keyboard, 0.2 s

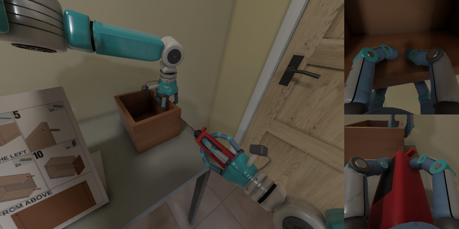R 110 279 245, -55 -2 83, 59 70 41, 35, tips 0 -25 122, 23 0 123, 0 23 123, -25 0 122. L -28 269 448, -11 98 19, -98 -14 17, 19, tips 0 15 122, 16 0 122, 0 -17 122, -18 0 123. Base. Head 22 35. Camera 371, 0 58 81, 100 0 0

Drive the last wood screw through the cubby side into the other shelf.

R> w1 x15 L> x15
